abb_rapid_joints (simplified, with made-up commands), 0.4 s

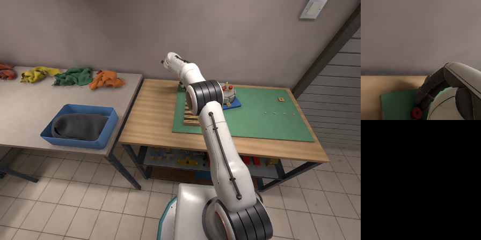R joints -22 57 53 -60 70 64, 844 185 796, 2 -2 -100, 73 -69 3, 32, tips 21 40 177, 33 94 178, 8 93 178, -14 57 94, -30 55 85. Torso joints 406. Base. Head 5 52. Camera 17 164 1466, 61 5 -79, 9 -100 0
MoveAbsJ [-21.6,56.9,52.8,-60.2,69.6,64.0], v10, fine, tool0;
g_MoveTo 32.3;
Set_thumb [21.3,39.7,176.6];
Set_index [33.4,93.5,178.5];
Set_middle [8.5,93.1,178.3];
Set_ring [-13.8,57.4,94.0];
Set_little [-30.4,55.5,84.9];
Set_torso [406.0];
Set_base [0.0,0.0,0.0];
Set_head [5.0,51.9];

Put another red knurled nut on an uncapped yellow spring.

MoveAbsJ [-21.7,57.0,52.8,-60.4,69.6,64.2], v10, fine, tool0;
g_MoveTo 13.5;
Set_thumb [21.2,48.7,176.1];
Set_index [33.5,81.1,177.6];
Set_middle [8.5,82.5,177.4];
Set_ring [-13.8,57.5,93.3];
Set_little [-29.5,55.4,84.3];
Set_base [0.0,-0.1,0.0];
Set_head [4.8,51.9];
